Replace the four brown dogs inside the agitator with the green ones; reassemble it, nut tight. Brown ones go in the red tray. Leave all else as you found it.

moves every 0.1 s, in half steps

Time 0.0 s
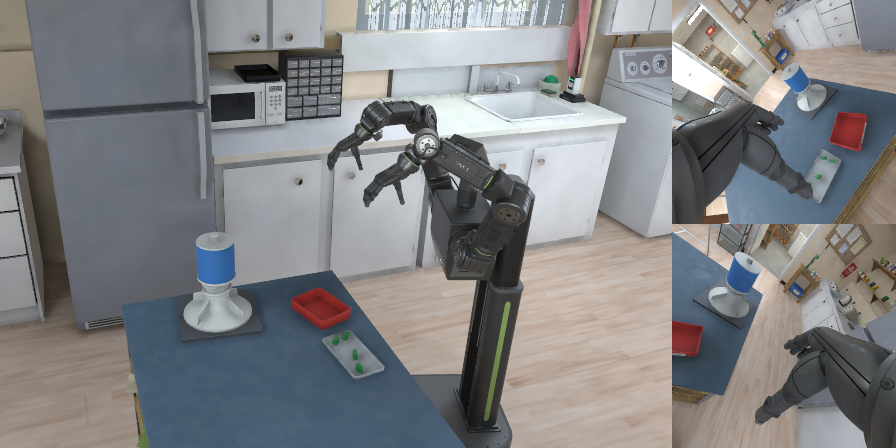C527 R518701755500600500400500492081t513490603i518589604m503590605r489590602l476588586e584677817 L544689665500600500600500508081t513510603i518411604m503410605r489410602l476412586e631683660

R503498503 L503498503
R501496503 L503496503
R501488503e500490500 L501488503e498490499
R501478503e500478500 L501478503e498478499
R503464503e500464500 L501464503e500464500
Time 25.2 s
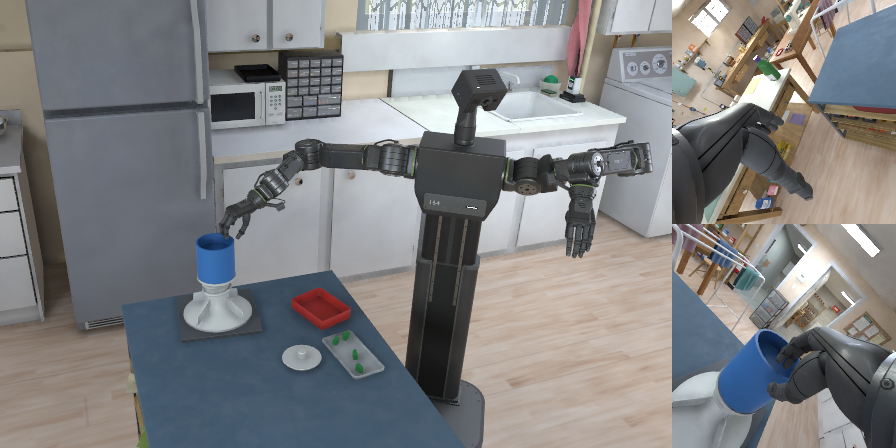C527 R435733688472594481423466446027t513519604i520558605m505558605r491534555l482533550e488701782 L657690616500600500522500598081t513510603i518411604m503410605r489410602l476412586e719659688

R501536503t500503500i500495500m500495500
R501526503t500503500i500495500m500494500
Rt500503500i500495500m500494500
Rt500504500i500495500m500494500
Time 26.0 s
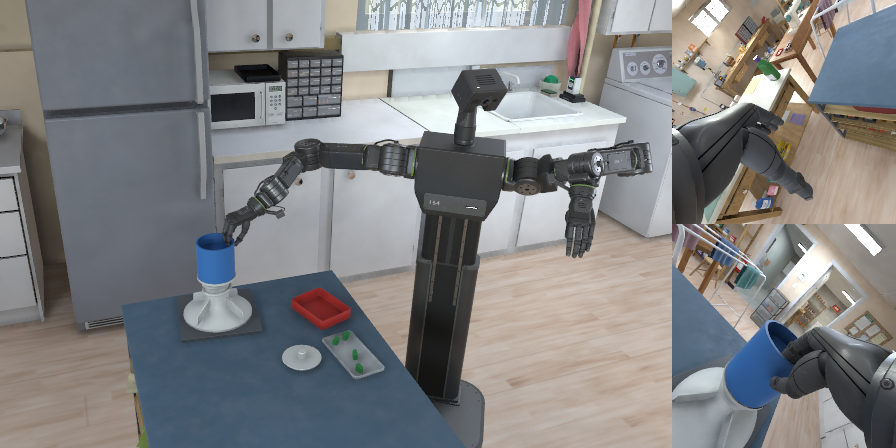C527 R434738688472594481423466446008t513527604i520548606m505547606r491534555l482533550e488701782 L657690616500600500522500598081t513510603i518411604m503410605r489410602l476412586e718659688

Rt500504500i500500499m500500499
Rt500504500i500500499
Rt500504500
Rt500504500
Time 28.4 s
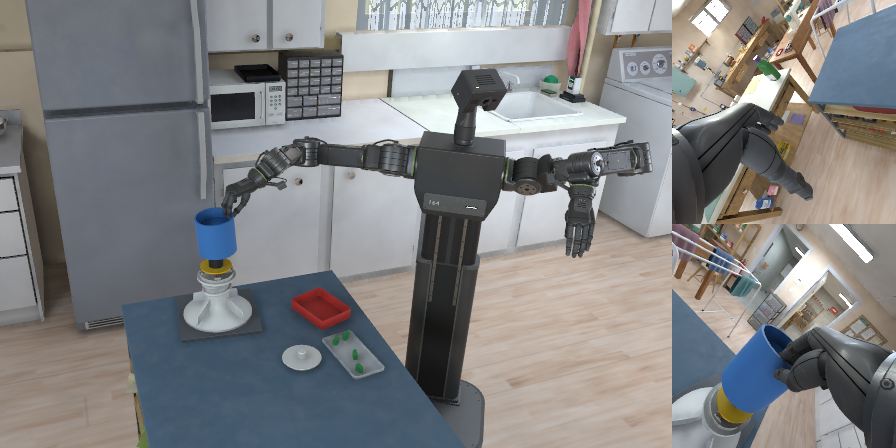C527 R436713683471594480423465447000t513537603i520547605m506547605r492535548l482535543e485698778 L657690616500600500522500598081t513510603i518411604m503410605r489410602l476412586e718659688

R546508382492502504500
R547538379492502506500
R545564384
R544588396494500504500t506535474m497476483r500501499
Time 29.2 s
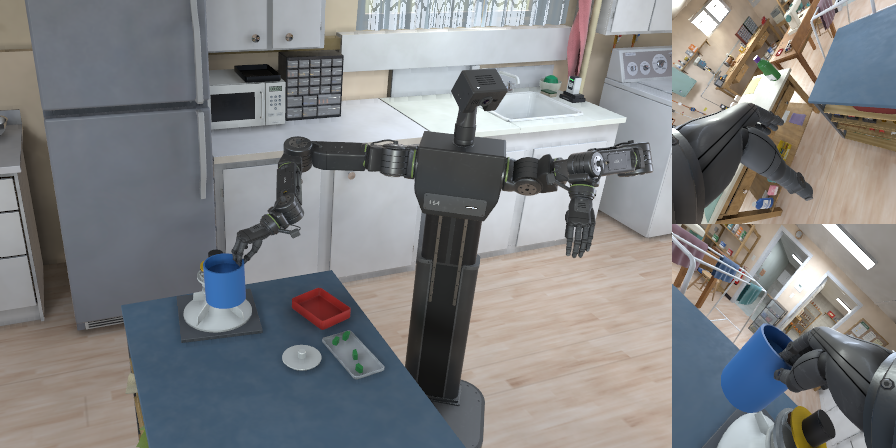C527 R447737652468591476424460450000t513537603i520547605m506547605r492536547l482535543e480690751 L657690616500600500522500598081t513510603i518411604m503410605r489410602l476412586e719659689

R525634441e504506396
R524638445
R523636447
R521630454499500502500
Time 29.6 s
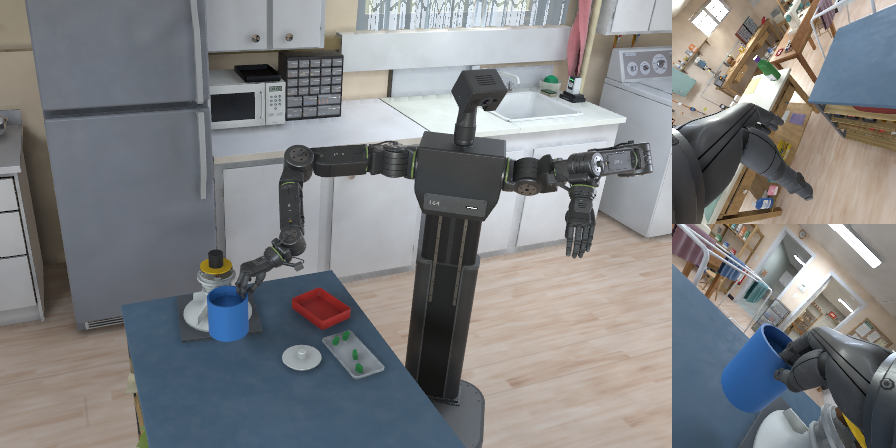C527 R450758643467591475424459449000t513537603i520547605m506547605r492536547l482535543e481691735 L657690616500600500522500598081t513510603i518411604m503410605r489410602l476412586e719659689

R518620464
R513598479499500502500
R509572490e518532455
R504542499e512520470
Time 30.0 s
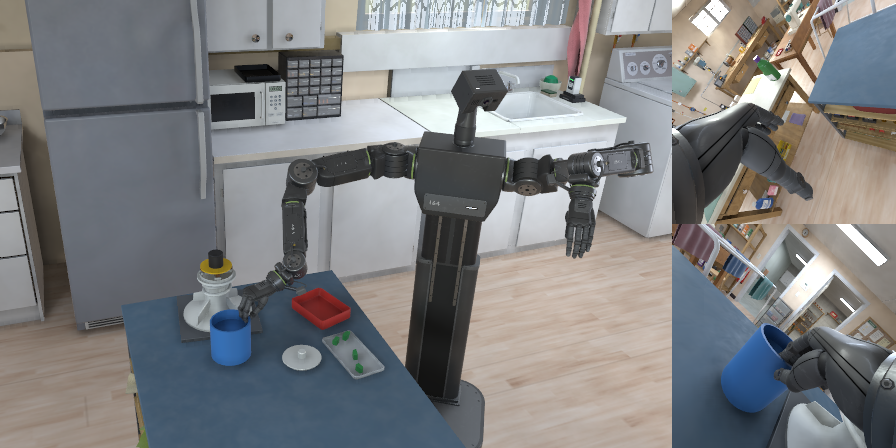C527 R452773639467591475425458449000t513537603i520547605m506547605r492536547l482535543e484698724 L657690616500600500522500598081t513510603i518411604m503410605r489410602l476412586e719659689

R501520503
Rt507535475m497475482
hold
hold
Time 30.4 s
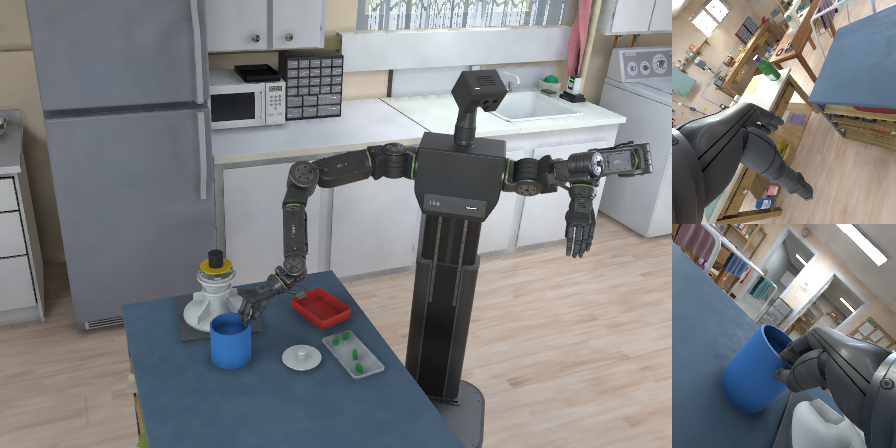C527 R452775639466591475425458449000t513537603i520547605m506547605r492536547l482535543e485699723 L657690616500600500522500598081t513510603i518411604m503410605r489410602l476412586e719659689

Rt505528483i496481491m498481488
R501496503t501511496i499493498m499493497
Rt500499500i500501500m500501500
Rt500499500
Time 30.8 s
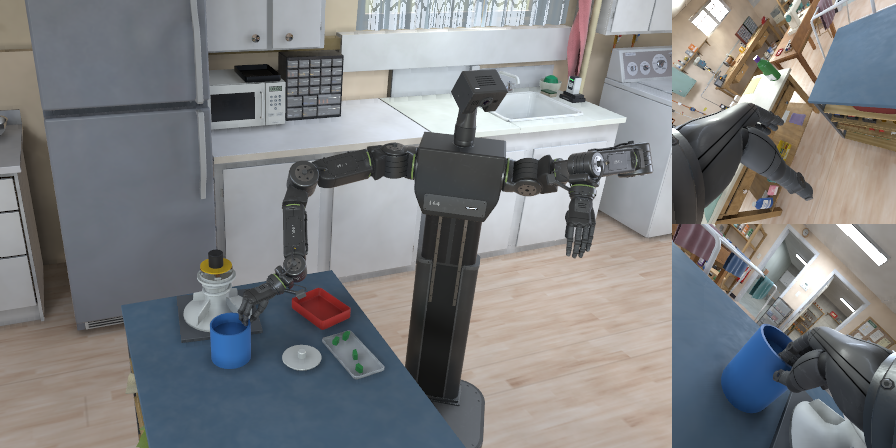C527 R452775639466591475425458449001t513535604i520549606m506549606r492536547l482535543e485699723 L657690616500600500522500598081t513510603i518411604m503410605r489410602l476412586e719659689

Rt500499499i500502499m500501499
R501494503t500499499i500502499m500502499
R501480503t500494500i500505500m500505500r500499501l500500501
R501460503t500486500i500511500m500511499r500498503l500499503
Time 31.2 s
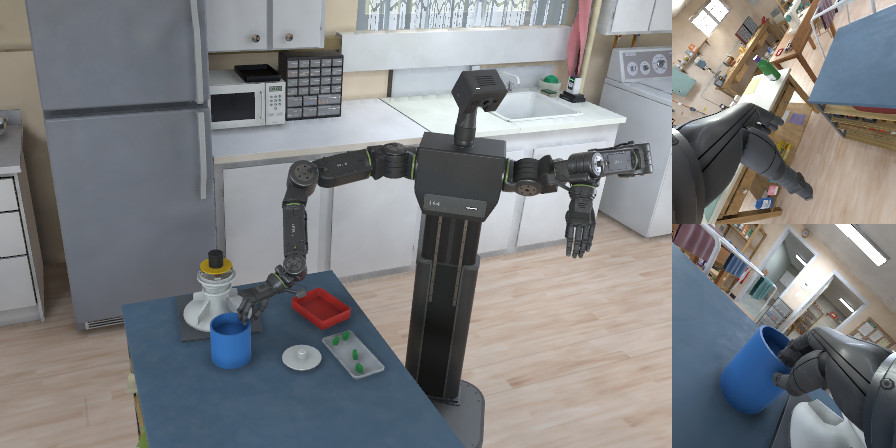C527 R452773639466591475425458449009t513531603i520552605m506553606r492535547l482535544e485699723 L657690616500600500522500598081t513510603i518411604m503410605r489410602l476412586e719659689

R495440509501500498500t500482501i500515500m500514499r500499505
R487426521504500495500t500480501i500517500m500516500r500499503l501499505
R465420550508500488500t500481501i500518500m500517500r500500502
R446420577514500481500t500482500i500517500m500517500r500500502l500499503
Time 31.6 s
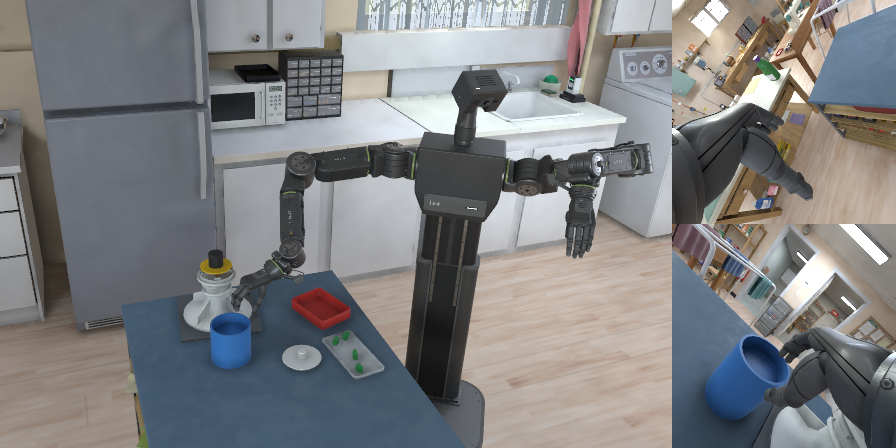C527 R449763642469592477423461449053t512507605i520573605m506572605r492534552l482533549e482695729 L657690616500600500522500598081t513510603i518411604m503410605r489410602l476412586e719659689

R428422601518498476500i500510500
R420424611519498473500t500493500r500500502l500500501
R417428616520498471500r500500502
R419430617520498471500
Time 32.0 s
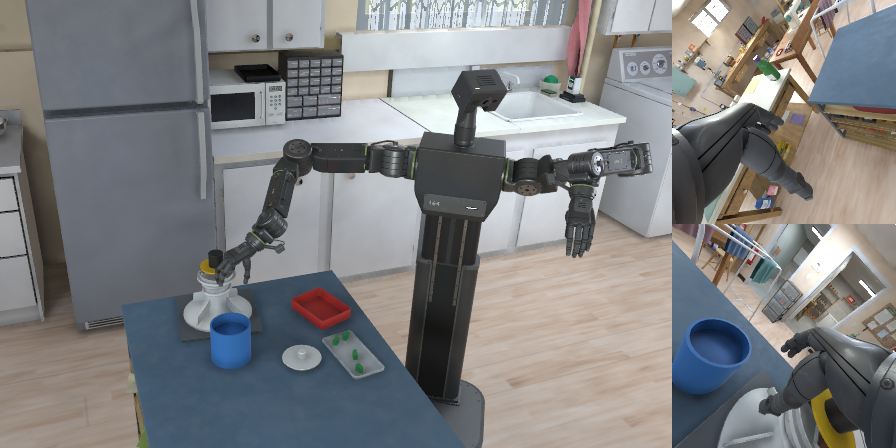C527 R438752659482598487419478445070t512498604i520580605m506581605r492534554l482533550e480691747 L657690616500600500522500598081t513510603i518411604m503410605r489410602l476412586e719659689

R419432617522498471500r500500502
R422434614521498473500
R434442596518498476500
R448454576514498481500
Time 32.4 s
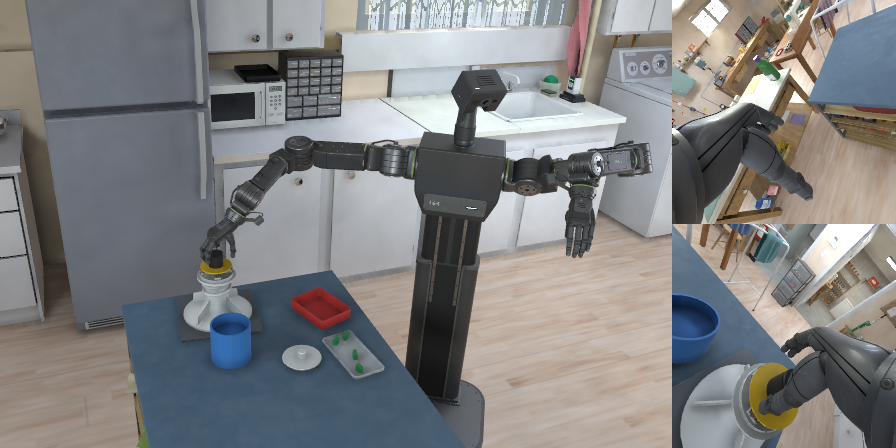C527 R426743676496600497418495444070t512498604i520580605m506581605r492534556l482533550e480691758 L657690616500600500522500598081t513510603i518411604m503410605r489410602l476412586e718659689

R470470549
R485484527
hold
hold
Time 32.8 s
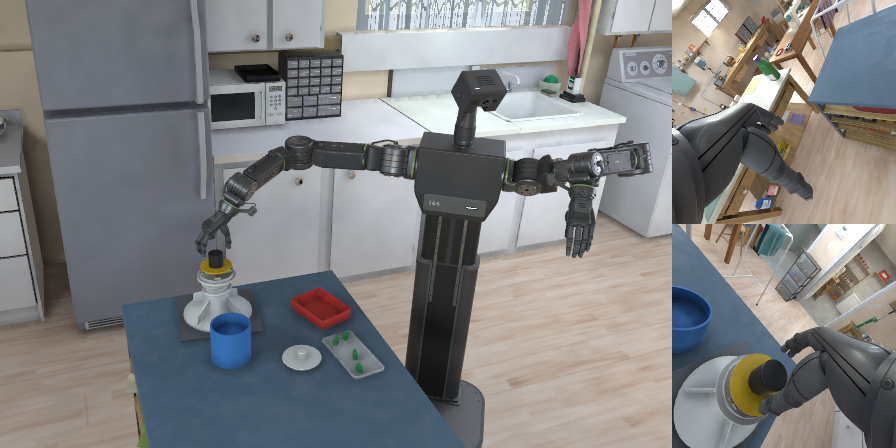C527 R423740680500600500418500443070t512498604i520580605m506581605r492534556l482533550e480691759 L657690616500600500522500598081t513510603i518411604m503410605r489410602l476412586e718659688

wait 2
R501508503t500506500i500494500m500494500
R501520503t500511500i500489500m500488500
R499530502t500512500i500488500m500488500
R501534503t500511500i500488500m500488500
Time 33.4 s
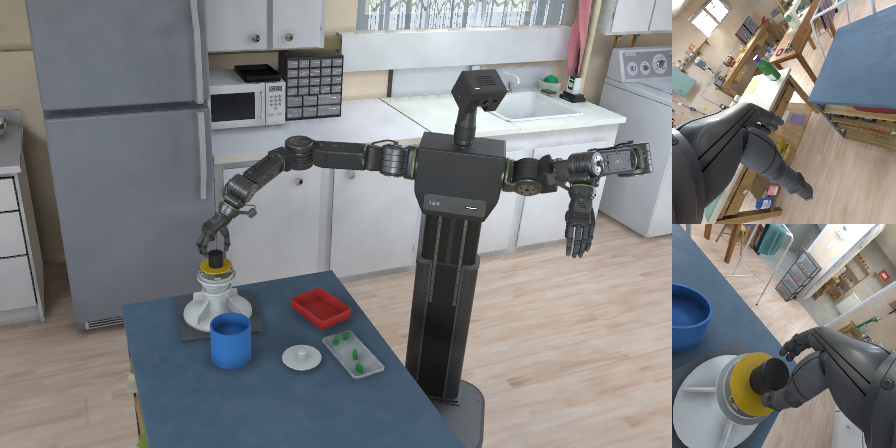C527 R423742680500600500418500443051t512507605i520571605m506571605r492534556l482533550e480691759 L657690616500600500522500598081t513510603i518411604m503410605r489410602l476412586e718659689

R501528503t500511500i500489500m500489500
R501518503t500509500i500495500m500495500
R501510503t500499500i499499500m499500500
Rt501514497i499492498m499494498r500500499l500500499
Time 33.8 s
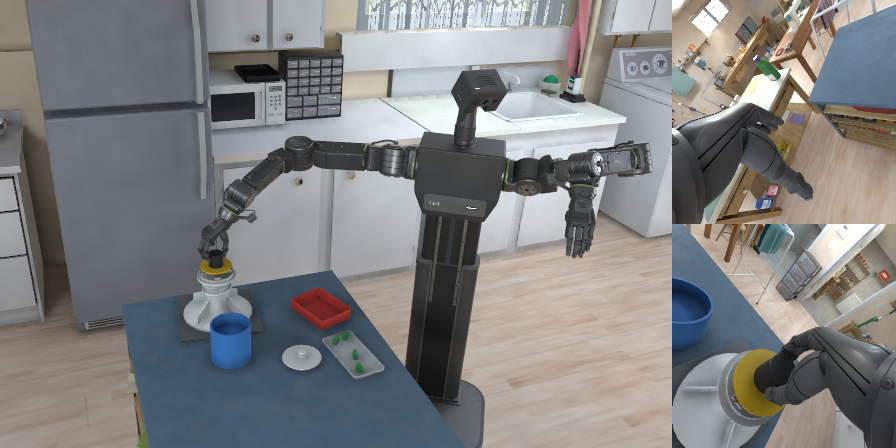C527 R423746680500600500418500443040t512512605i520565606m506565605r492534556l482533550e480691758 L657690616500600500522500598081t513510603i518411604m503410605r489410602l476412586e718659689

Rt503530491i498484496m499486495r500500497l500500498
Rt504539485i498479494m500481493l501500498
Rm500482494l501500498
Rt504539484i497477493m500480493r500500498l501501498
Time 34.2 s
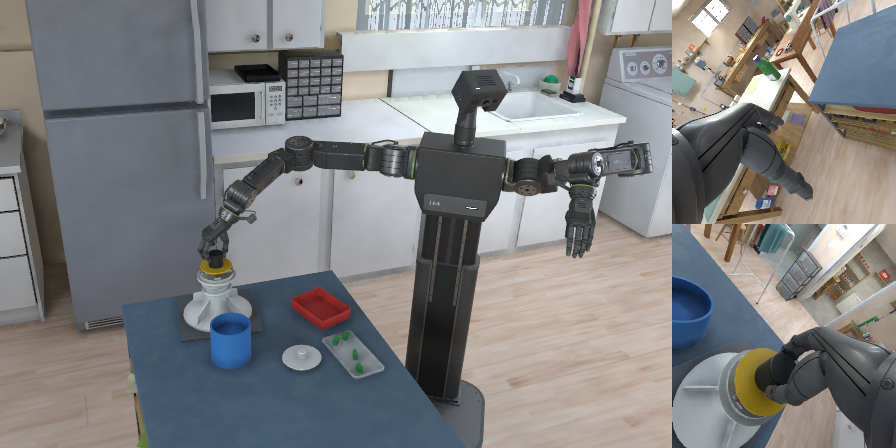C527 R423746680500600500418500443036t513515604i521564605m505563604r492534553l483533547e480691758 L657690616500600500522500598081t513510603i518411604m503410605r489410602l476412586e718659689

Rr500500498l500500498
R501498503t503538485i497477494m500480494r500500498l500500498
R501490503t503535488i498479495m500482495r500500498l500500498
R501480503t502532489i498481495m500484495r500500498
R501460503t502528492i498484497m500486496r500500498l500500498
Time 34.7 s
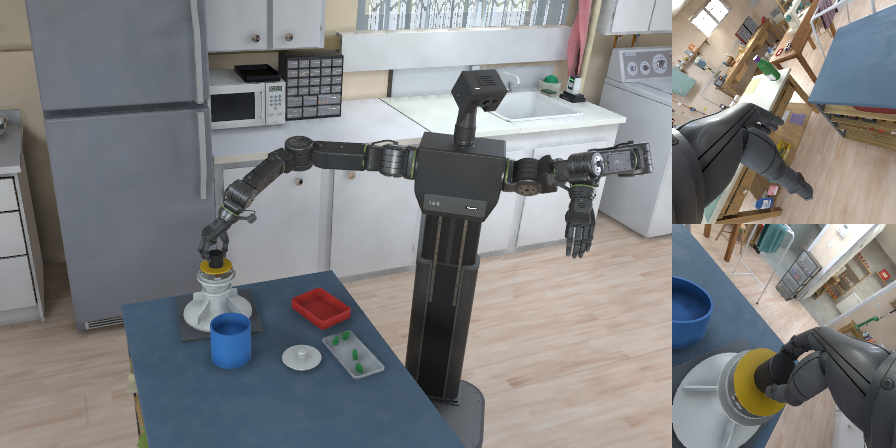C527 R423746680500600500418500443036t513514604i521563605m505563605r492534550l482534545e480691759 L657690616500600500522500598081t513510603i518411604m503410605r489410602l476412586e718659689

R503438503500500500500t501522494i497487497m500488496r500501498l500501498
R509412505500498500500t501519496i498489498m500490497
R518404510500490500500t501516497i498490498m500492498
R547440532498466499500t502517497r499501499l500501500
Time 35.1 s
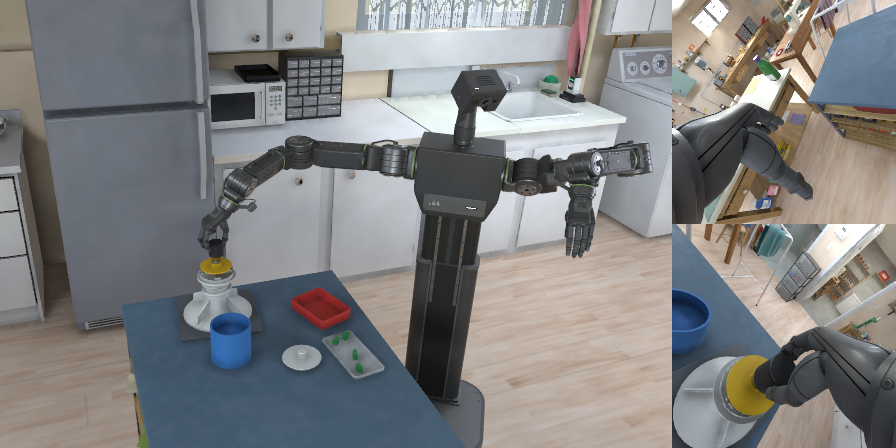C527 R423735681500600500418500442037t512513604i521563605m506563605r492535548l482534543e480691760 L657690616500600500522500598081t513510603i518411604m503410605r489410602l476412586e719659689

R576492558497442497500t502524495i498487498m500489497
R598546575495424496500t504532490i498484496m499485495e532548615
R608584583495416496500t505539485i497480494m499482493r500501499e543558616
R607608580495416496500t505538486
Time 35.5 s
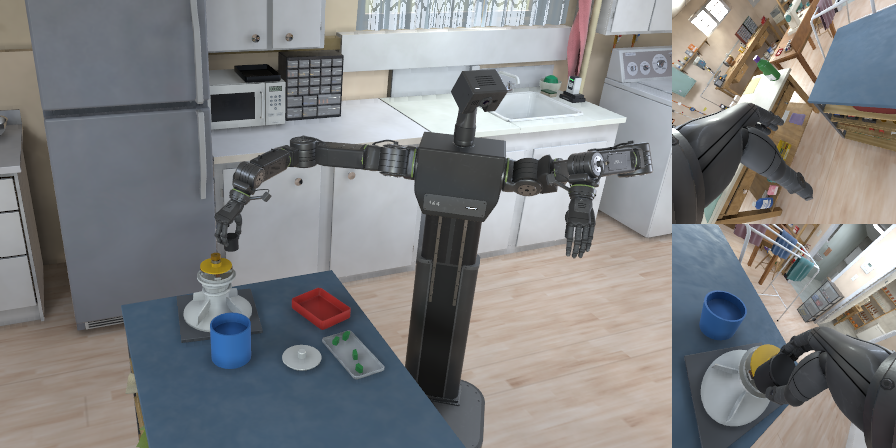C527 R435737690501600499441500419036t512514604i521562606m505563605r491535547l482535543e484696775 L657690616500600500522500598081t513510603i518411604m503410605r489410602l476412586e718659689

R604622575497418497500t504537487
R596636566497424497500t504535488i497481495m500483494
R586646561499432497500t503531490i498483495m500486495e532540546
R571656552500442500500t503526493i498486497m501488497e522540524
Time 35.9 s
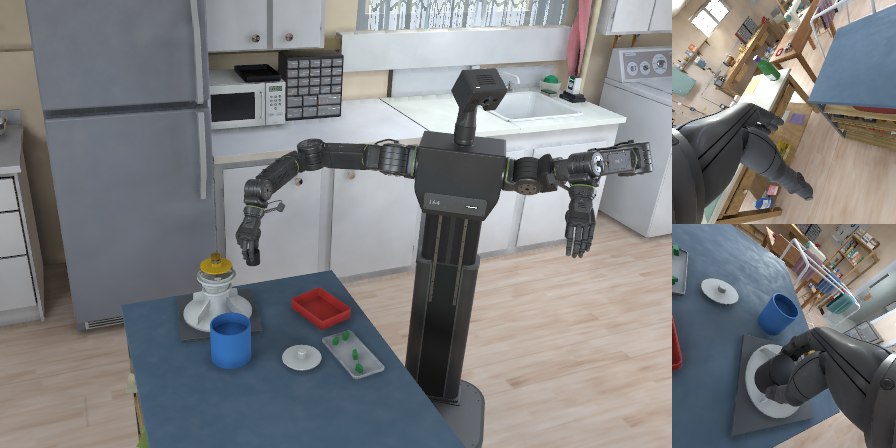C527 R450757700503600498478499402036t512514604i520562605m504562605r492536547l482535543e490703786 L657690616500600500522500598081t513510603i518411604m503410605r489410602l476412586e718659688

R559662544501452503500t502523494i499488497m501490497e513542506
R547658536501460504500t502520496i498489498m501491498e505540491
R539646529501466504500t502519496i498490498m500492497e488510473
R529616522501476504500i498489498m500491497e463456446
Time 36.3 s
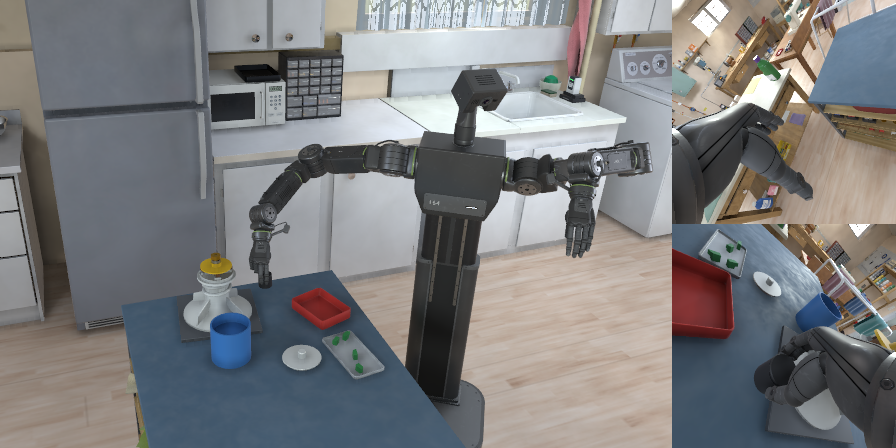C527 R458781706502600499502499400037t512513604i520563605m505563605r492536547l482535543e492709786 L657690616500600500522500598081t513510603i518411604m503410605r489410602l476412586e718659688

R516584516t503523495i498488498m500490497e454432433
R506552513t504531491i498483496m500486496
Rt504538486i498480494m499482493
Rt504539486i497479494
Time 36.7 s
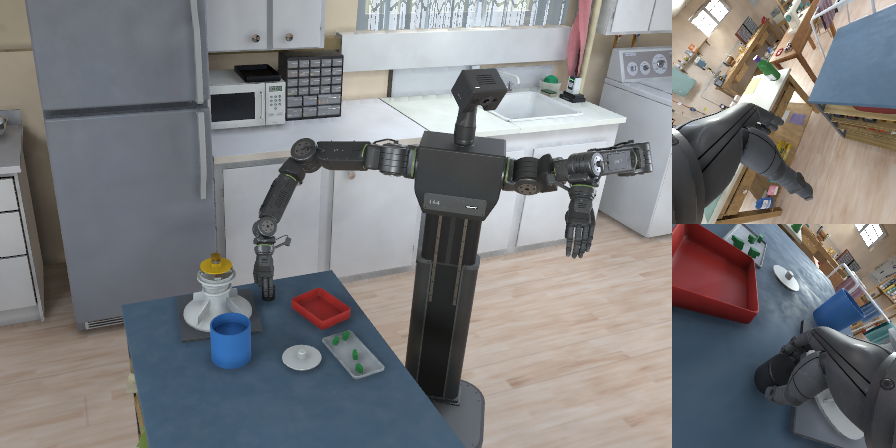C527 R459792707500600499508499400036t512514604i521562606m505563605r492536547l482535543e486700778 L657690616500600500522500598081t513510603i518411604m503410605r489410602l476412586e719659688

Rt504537487i497480494m500483494
Rt504536488i497481495
Rt504533489i498483495m501485495
Rt503524494i498488497m500490497
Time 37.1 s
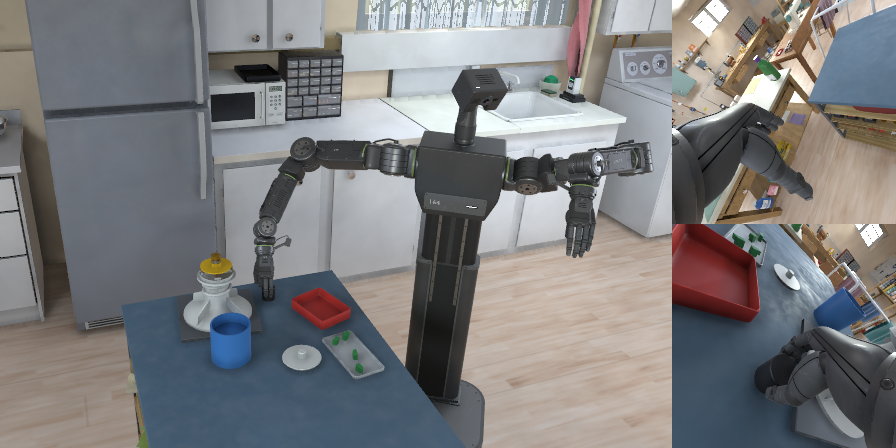C527 R459792708500600499508499400036t512513604i520562605m505562605r492536547l482535543e485700777 L657690616500600500522500598081t513510603i518411604m503410605r489410602l476412586e719659688

Rt501508499i499496499m500496499
R502498501t500499500i500501500m499500500
Rt500499500i500501500m500501500
Rt500499500i500502500m500502500
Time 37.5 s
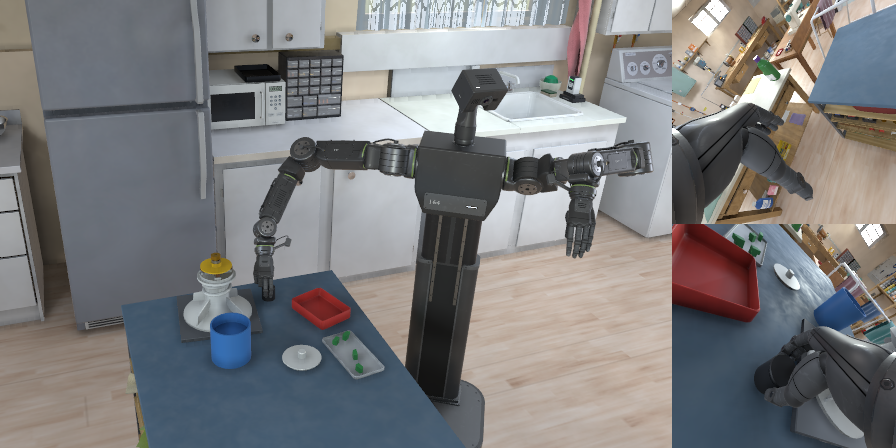C527 R459792707500600500508500400040t512511604i520564605m505563605r492536547l482535543e485699777 L657690616500600500522500598081t513510603i518411604m503410605r489410602l476412586e719659688

Rt500499500i500502500m500503500
R502494501t500495500i500506500m500506500r500499501l500499501
R502480501t501492499i500509500m500510500l500500502
R499460502500502500500t501494500m500507500r500498505l500498504
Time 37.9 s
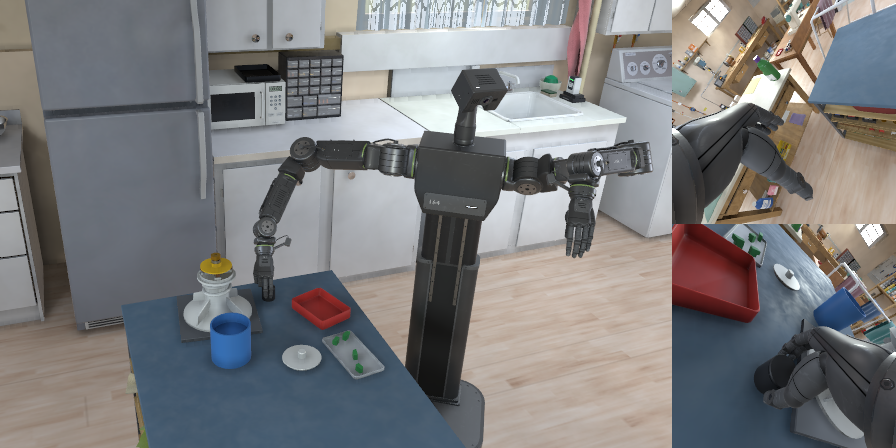C527 R459792707500600500508500400047t512508605i521568605m505568605r492535547l482535543e486699778 L657690616500600500522500598081t513510603i518411604m503410605r489410602l476412586e719659688

R483440507501514496500t501498500r500499504l500499502
R462424513502528492500i499501500l501498503
R428410523505552485500t500501500r500500502l501499503
R399400528505574478500
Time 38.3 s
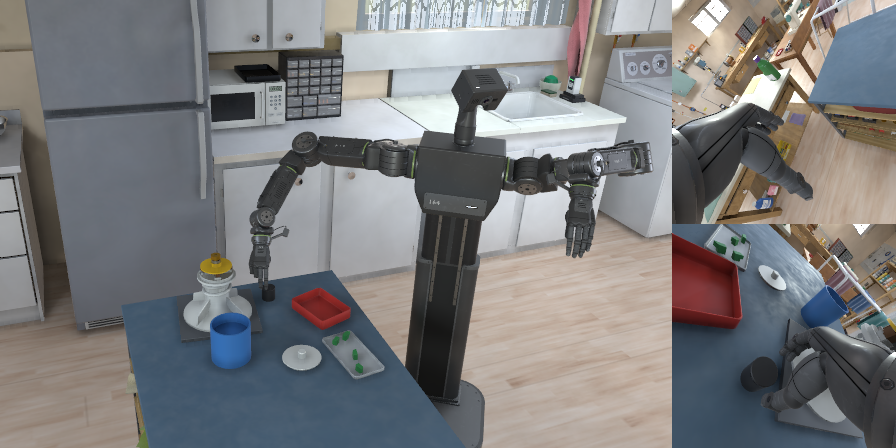C527 R457783708503600500500500400057t513504604i520574605m505573605r492534552l482533547e487695782 L657690616500600500522500598081t513510603i518411604m503410605r489410602l476412586e719659688

R382394527502590475500r500500502
R380392520499598477500r500500502l500500501
R391392505497602482500l500500501
R404392486497604489500r500500502e495462488
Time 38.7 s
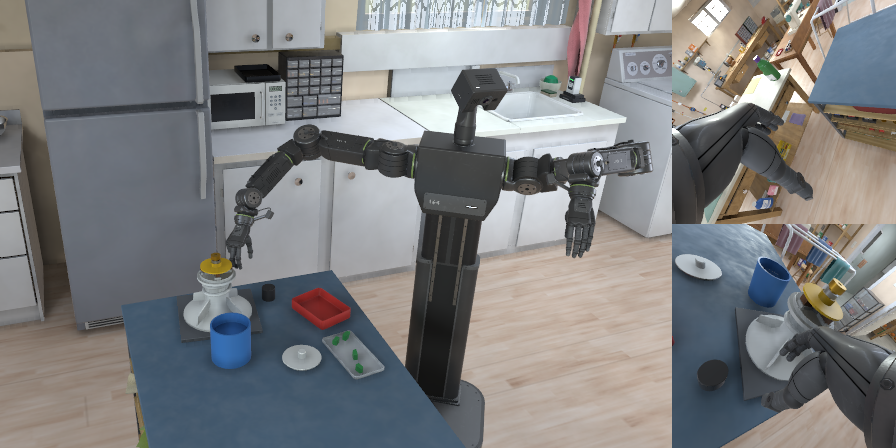C527 R438766712516599497451505413056t513504604i520573605m505573605r492534554l482532549e487689783 L657690616500600500522500598081t513510603i518411604m503410605r489410602l476412586e719659688

R422392460499606496500
R440392437501606503500
R457394411507606511500
R469398393512604516500
